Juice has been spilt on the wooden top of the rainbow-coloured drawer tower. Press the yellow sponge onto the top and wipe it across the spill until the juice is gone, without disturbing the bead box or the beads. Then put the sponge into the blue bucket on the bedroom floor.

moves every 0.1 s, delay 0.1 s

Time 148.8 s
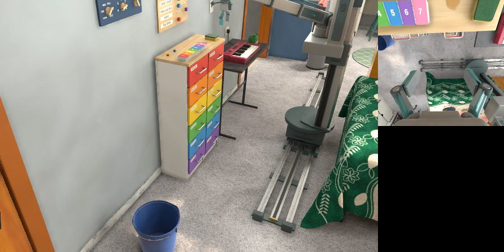C533 R559647800500600500546500589096e581598809

hold
R498503507
R495507518500501500500
R491513534500502500500
R487518549500504500500
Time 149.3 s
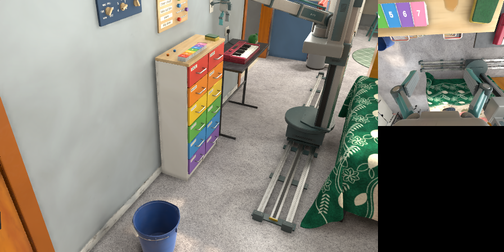C533 R557649805500600500547500588096e580599813

R484522559500505500500
R482525565500505500500
R482527566500505500500
R482529566500505500500
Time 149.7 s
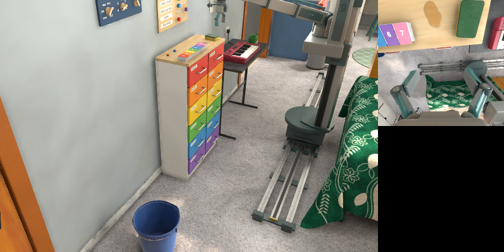C533 R553655822500600500551500586096e577604826

R483531564500506500500
R483532562500505500500
R486531553500504500500
R489526541
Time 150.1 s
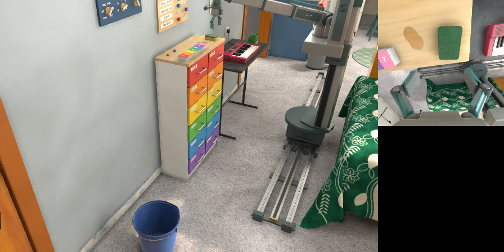C533 R547665843500600499556500583096e572613845

R493518526
R496511515501501500500
hold
R500502502
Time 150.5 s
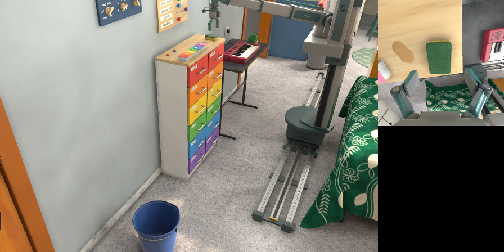C533 R545671852500600500558500582096e569620855

hold
hold
R500500500
hold
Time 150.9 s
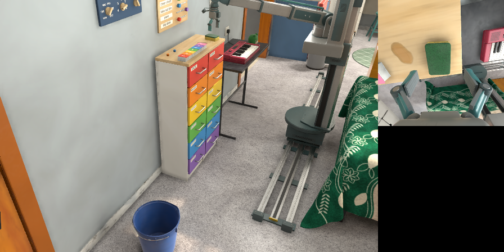C533 R545672852500600500558500581096e569620855

R499502500
R497510500
R495519500
R494528501
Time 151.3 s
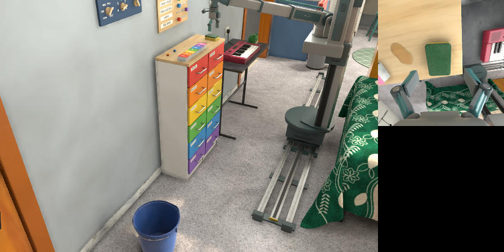C533 R544674852500600500558500581096e568622855

R495532501
R497529501
R498523500
R499514500
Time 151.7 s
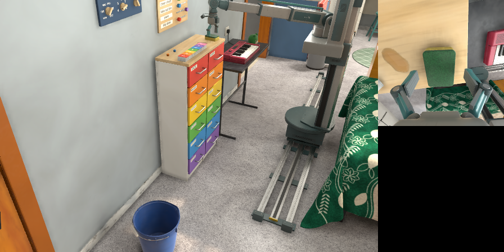C533 R543683852501600500558500581096e567629855

hold
hold
hold
R500500500500500500460
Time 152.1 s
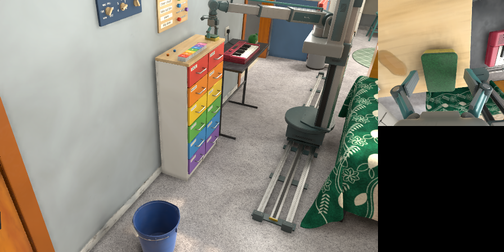C533 R543685852500600500558500581096e567632855

R500500500500500500460
R500500500500500500460
R500500500500500500460
R500500500500500500464
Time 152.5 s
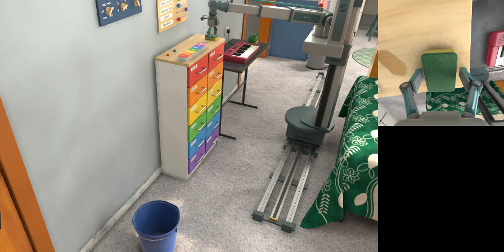C533 R543685852500600500558500581073e567632855

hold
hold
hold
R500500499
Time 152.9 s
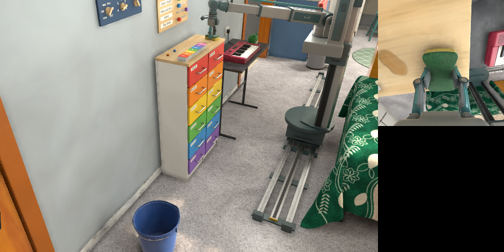C533 R543685852500600500558500581046e567632855

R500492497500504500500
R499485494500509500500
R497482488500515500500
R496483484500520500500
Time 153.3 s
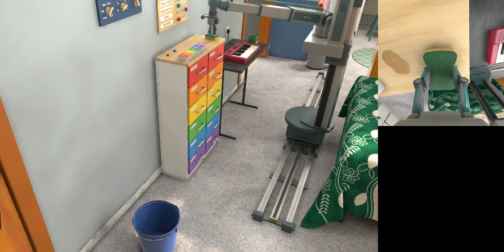C533 R543682851500600500562500578045e567630855

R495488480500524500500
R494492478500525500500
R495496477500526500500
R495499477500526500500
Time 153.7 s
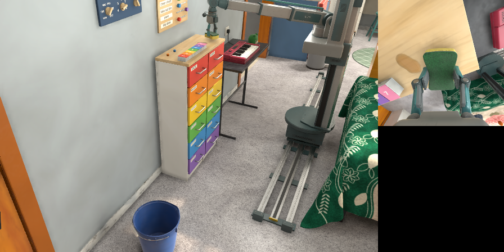C533 R541678845500600500580500560051e565626849

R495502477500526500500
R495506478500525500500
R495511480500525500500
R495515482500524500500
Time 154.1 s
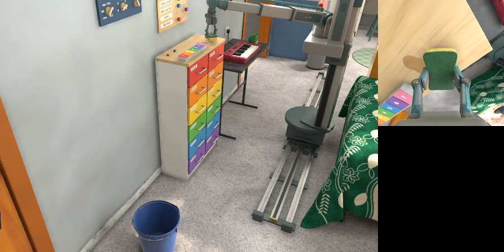C533 R539679837500600500594500534051e564626843

R496519486500519500500
R498520491500514501500
R499515496
hold
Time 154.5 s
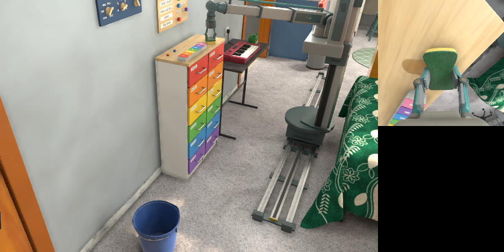C533 R538684833500600500599500513046e562631838

hold
hold
hold
R498503499
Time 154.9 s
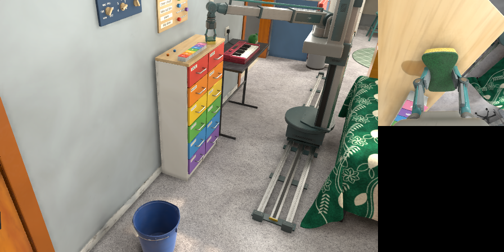C533 R538685833499600500599500511046e563632838

R490503498
R480503497
R471503496
R465503496
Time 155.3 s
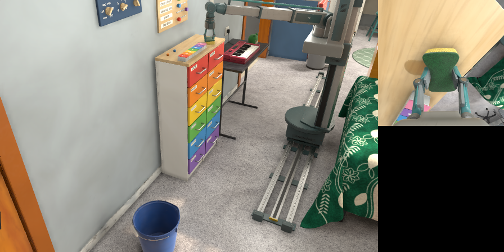C533 R535685832500600500599500511045e560632837

R463502496
R463502496
R463503496
R463503496
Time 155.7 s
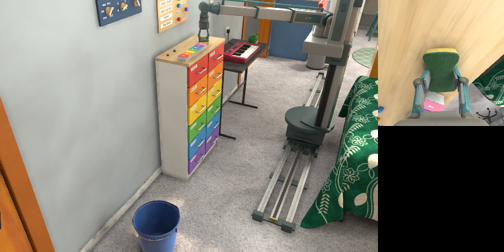C533 R524685831500600500599500511045e550632836

R464503497
R469503497
R486503499
R505503501
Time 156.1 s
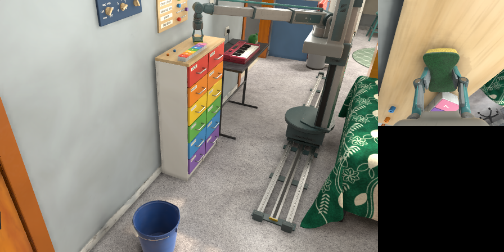C533 R514685830500600500599500511045e539632835

R520502503
R528502504
R532502504
R534503504
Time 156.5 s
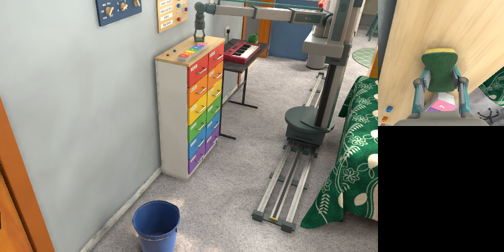C533 R519685830499600500599501511045e542632835

R534503504
R534502504
R533498504
R531492504
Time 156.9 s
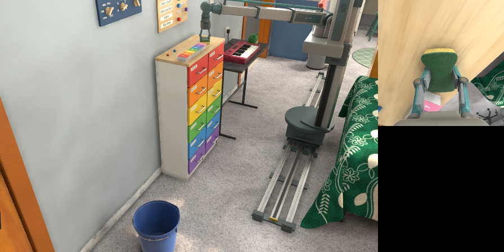C533 R531685832499600500599501511045e555632837

R525476504
R521460505
R524452508
R530454512500500499500
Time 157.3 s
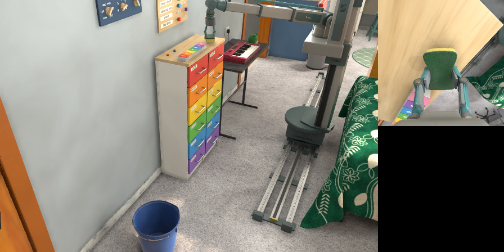C533 R538675833499600500599501512045e563623838

R531465514
R526476512
R517487508
hold
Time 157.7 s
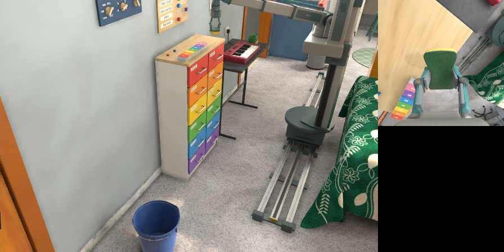C533 R547665837500600500599500512045e571614842

hold
hold
hold
B500501500
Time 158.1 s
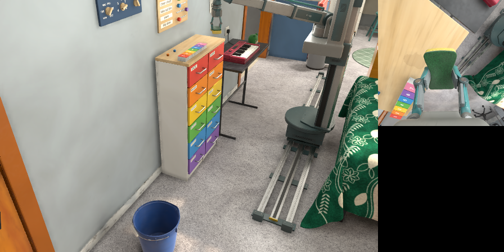C533 R548665837500600500599500512045e572614842

B500505501
B500510501
B500515502
B500520502
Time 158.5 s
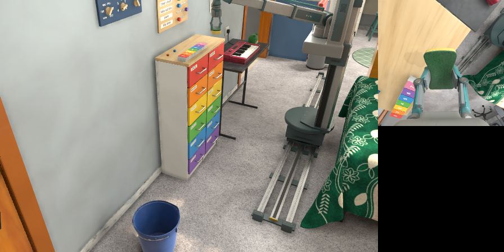C533 R547665835500600500599500512045e571614840

B500525503
B500531504
B501536505
B501540505
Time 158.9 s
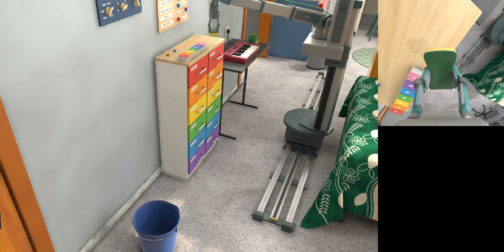C533 R541665820500600500599500513045e565614825

B500544505
B501548505
B502552506
B501556507
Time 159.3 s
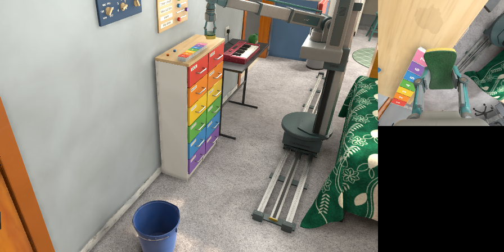C533 R534665802500600500599500514045e558614810

B501559508
B503563508
B503566508
B503568508
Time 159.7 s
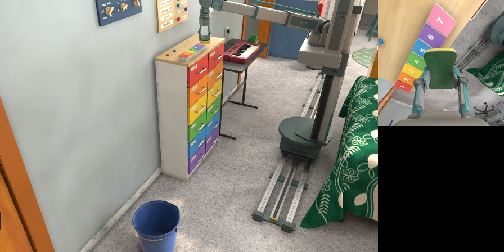C533 R521665770500600500599500517045e545614776

B504570508
B505572509
B505574509
B505575509
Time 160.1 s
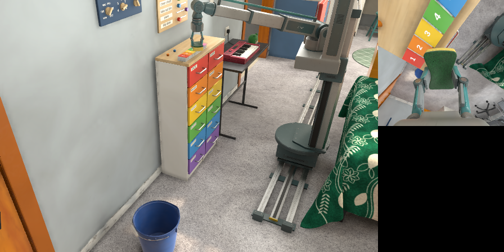C533 R510665741500600500598500519045e535614752

B506575509
B507576509
B507576509
B508576509
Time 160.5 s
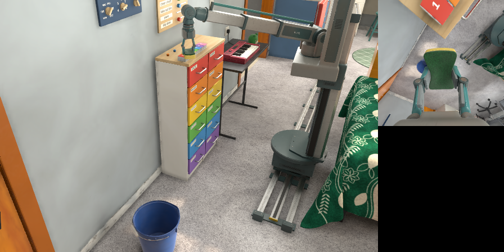C533 R496665707500600500598500522045e521614718

B508575510
B508574509
B509572509
B510570509
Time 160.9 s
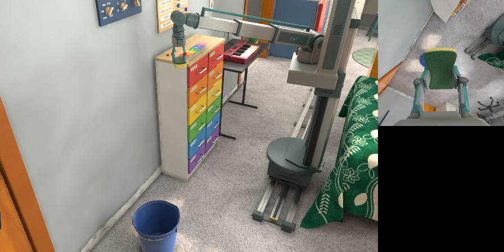C533 R483665672500600500597500525045e508614684

B509568508
B509566508
B510564508
B509561508
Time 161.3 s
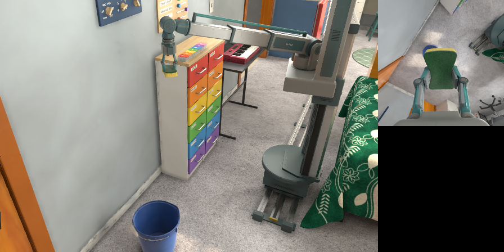C533 R471665641500600500596500527045e495614653

B509557507
B509553506
B508549506
B508545505
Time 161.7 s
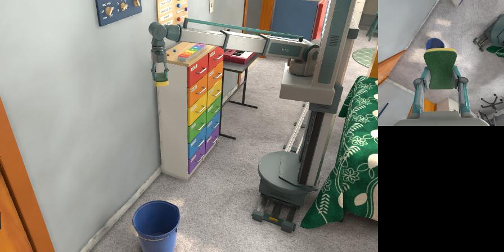C533 R461665615500600500596500529045e485614627

B508541505
B507536505
B506532504
B505527503
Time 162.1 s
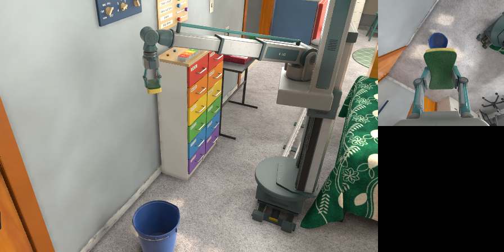C533 R454665597500600500595500530045e478614608

B504522503
B503517502
B503512501
B502507501
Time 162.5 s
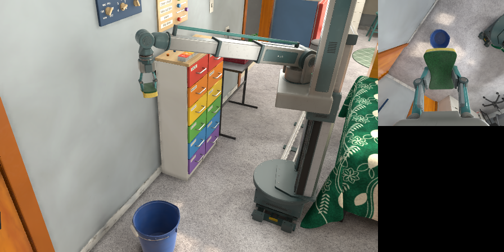C533 R451665587500600500595500531045e473614596

hold
hold
hold
hold
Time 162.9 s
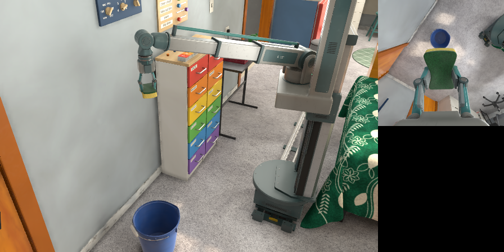C533 R451665586500600500595500531045e473614595

hold
hold
hold
R499512499
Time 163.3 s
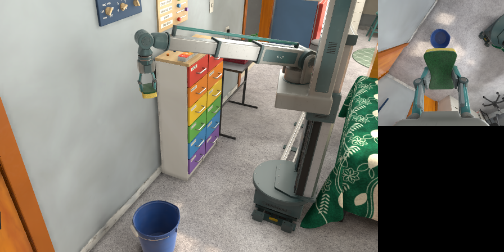C533 R451665586500600500595500531045e473614595

R499525497
R498544496
R497558495
R497566495
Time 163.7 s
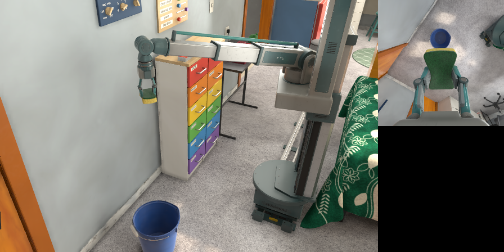C533 R450674585500600500595500531045e473620595

R497570495
R497572496
R498572497
R499572498
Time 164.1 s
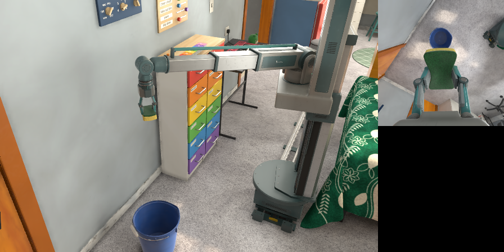C533 R449697583500600500595500531045e472639593

R499572498
R500572499
R500572500
R500572500
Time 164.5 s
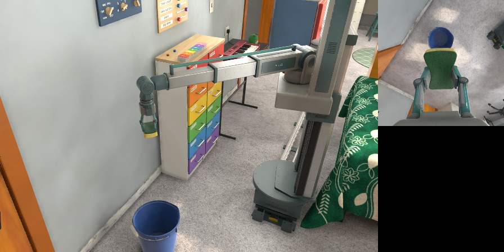C533 R449720583500600500595500531045e472660593

R500572500
R500572500
R500572500
R500572500
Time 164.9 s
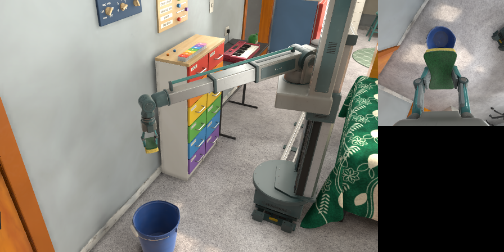C533 R449744583500600500595500531045e471681593

R500572500
R500572500
R500572500
R500572500
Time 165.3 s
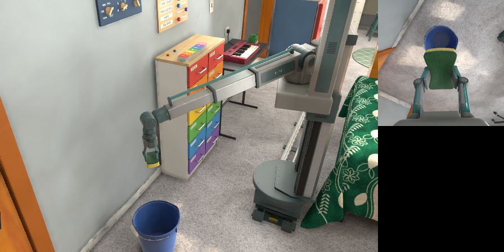C533 R449767583500600500595500531045e471702593

R500572500
R501572500
R501572500
R500572500
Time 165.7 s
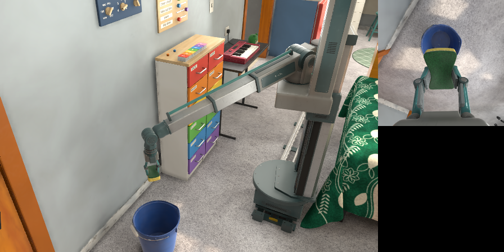C533 R449791583500600500595500531045e470724592

R500572500
R500572501
R500572501
R500572500
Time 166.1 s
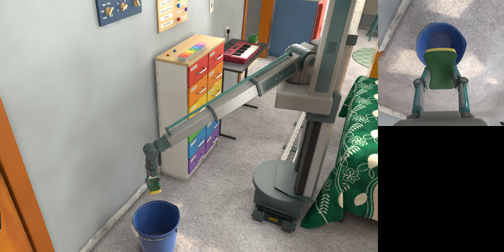C533 R449815583500600500595500531045e470745592

R500572500
R501571500
R500568500
R501557500
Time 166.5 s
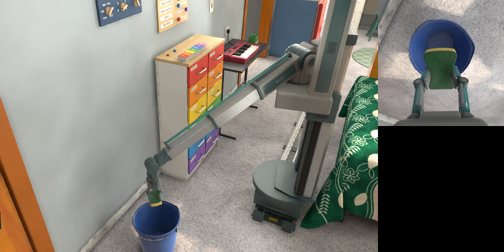C533 R449838583500600500595500531045e469767592

R500544500
R500526500
hold
hold
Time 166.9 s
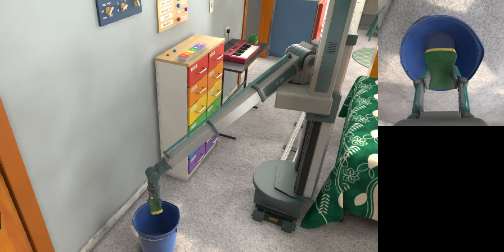C533 R449852583500600500595500531045e468782591

hold
hold
R500501500
R500504500e500504500
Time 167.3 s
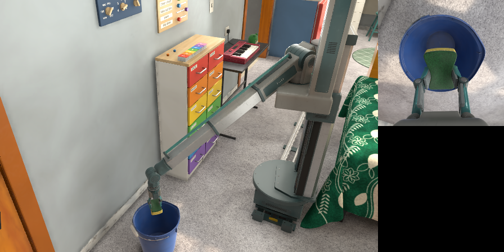C533 R449852583500600500595500531045e468783591

R500508500e500508500
R500513500e500513500
R500518500e500518500
R500523500e500523500
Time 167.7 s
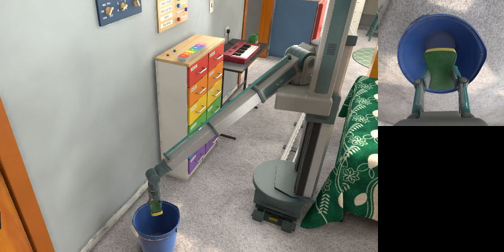C533 R449855583500600500595500531045e468785591

R500528500e499527499
R500532500e499531499
R500534500e500534500
R500534500e499533499
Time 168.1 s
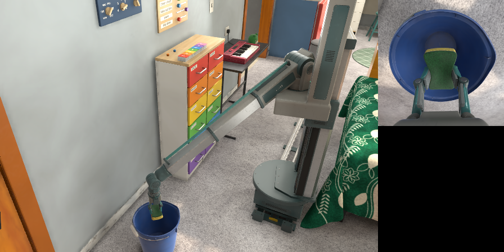C533 R449865583500600500595500531045e468793591

R500532500e500532500
R500530500e500530500
R500529500e500529500
R500531500e500531500
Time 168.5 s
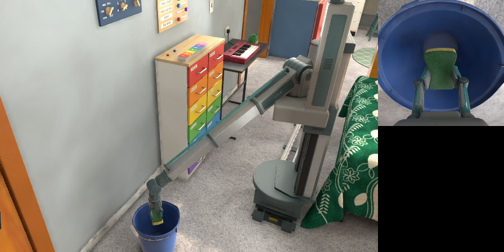C533 R449875583500600500595500531045e468804591

R500531500e500531500
R500530500e500530500
R500529500e500529500
R500527500e500528500
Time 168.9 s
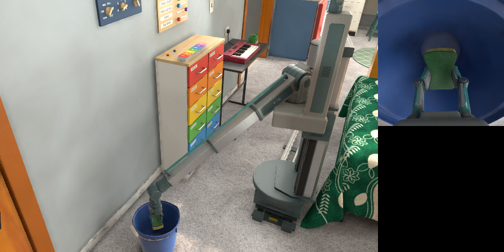C533 R449885583500600500595500531045e468814591

R500528500e500529500
R500529500e500529500
R500530500e500530500
R500531500e500531500
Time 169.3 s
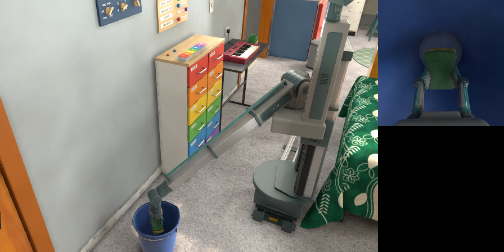C533 R449894583500600500595500531045e468823591

R500530500e500530500
R500530500e500530500
R500529500e500529500
R500529500e500529500
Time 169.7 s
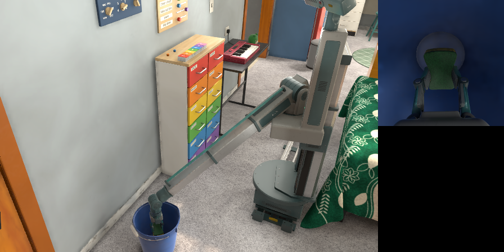C533 R449906583500600500595500531045e468836591

R500529500e500529500
R500529500e500529500
R500529500e500529500
R500529500e500529500
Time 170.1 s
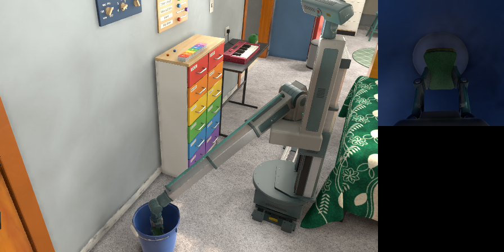C533 R449914583500600500595500531045e468843591

R500530500e500530500
R500530500e500530500
R500528500e500528500
R500524500e500525500
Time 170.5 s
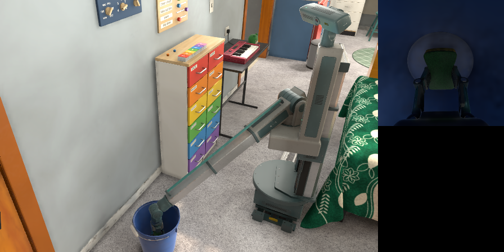C533 R449924583500600500595500531045e468852591

R500520500e500520500
R500515500e501516499
R500509500
R500505500
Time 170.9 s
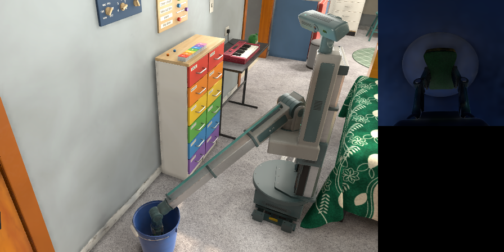C533 R449930583500600500595500531045e468860591

hold
hold
hold
hold
